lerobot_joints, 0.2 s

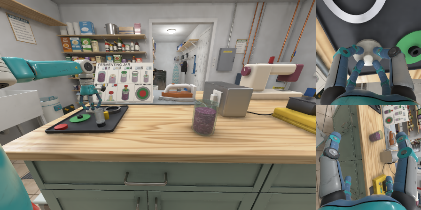R joints 31 61 10 119 -63 86 -128, 373 -255 312, 15 83 -54, 98 -5 19, 126, tips 0 -73 123, 72 0 123, 0 72 123, -72 0 123. L joints 5 73 7 71 -109 94 -122, 330 700 32, 0 -1 -100, -22 -98 1, 30, tips 0 22 123, 22 0 123, 0 -22 123, -22 0 123. Torso joints 504. Base. Head 40 19. Camera 147 60 239, 72 61 -33, 65 -76 0
{"right_j1.pos": 31.2, "right_j2.pos": 61.0, "right_j3.pos": 9.6, "right_j4.pos": 118.5, "right_j5.pos": -62.9, "right_j6.pos": 86.0, "right_j7.pos": -128.4, "right_grip.pos": 100, "right_thumb_x.pos": 0.0, "right_thumb_y.pos": -72.6, "right_thumb_z.pos": 123.2, "right_index_x.pos": 72.4, "right_index_y.pos": 0.0, "right_index_z.pos": 123.3, "right_middle_x.pos": 0.0, "right_middle_y.pos": 72.4, "right_middle_z.pos": 123.3, "right_ring_x.pos": -72.4, "right_ring_y.pos": 0.0, "right_ring_z.pos": 123.3, "left_j1.pos": 4.8, "left_j2.pos": 72.8, "left_j3.pos": 6.6, "left_j4.pos": 70.6, "left_j5.pos": -109.5, "left_j6.pos": 94.2, "left_j7.pos": -121.5, "left_grip.pos": 24, "left_thumb_x.pos": 0.0, "left_thumb_y.pos": 22.0, "left_thumb_z.pos": 122.8, "left_index_x.pos": 21.8, "left_index_y.pos": 0.0, "left_index_z.pos": 123.0, "left_middle_x.pos": 0.0, "left_middle_y.pos": -21.8, "left_middle_z.pos": 123.0, "left_ring_x.pos": -21.8, "left_ring_y.pos": 0.0, "left_ring_z.pos": 123.0, "t1.pos": 503.7, "forward.pos": 0.0, "left.pos": 0.0, "turn_left.pos": 0.0, "pan.pos": 40.4, "tilt.pos": 19.3}

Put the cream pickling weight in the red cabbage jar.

{"right_j1.pos": 31.2, "right_j2.pos": 61.0, "right_j3.pos": 9.7, "right_j4.pos": 118.5, "right_j5.pos": -62.9, "right_j6.pos": 86.0, "right_j7.pos": -128.4, "right_grip.pos": 100, "right_thumb_x.pos": 0.0, "right_thumb_y.pos": -72.5, "right_thumb_z.pos": 123.2, "right_index_x.pos": 72.3, "right_index_y.pos": 0.0, "right_index_z.pos": 123.3, "right_middle_x.pos": 0.0, "right_middle_y.pos": 72.3, "right_middle_z.pos": 123.3, "right_ring_x.pos": -72.3, "right_ring_y.pos": 0.0, "right_ring_z.pos": 123.3, "left_j1.pos": 4.8, "left_j2.pos": 72.8, "left_j3.pos": 6.7, "left_j4.pos": 70.6, "left_j5.pos": -109.5, "left_j6.pos": 94.2, "left_j7.pos": -121.5, "left_grip.pos": 18, "left_thumb_x.pos": 0.0, "left_thumb_y.pos": 17.9, "left_thumb_z.pos": 122.9, "left_index_x.pos": 16.8, "left_index_y.pos": 0.0, "left_index_z.pos": 123.0, "left_middle_x.pos": 0.0, "left_middle_y.pos": -16.8, "left_middle_z.pos": 123.0, "left_ring_x.pos": -16.8, "left_ring_y.pos": 0.0, "left_ring_z.pos": 123.0, "t1.pos": 503.7, "forward.pos": -0.3, "left.pos": 0.0, "turn_left.pos": 0.0, "pan.pos": 40.3, "tilt.pos": 19.3}
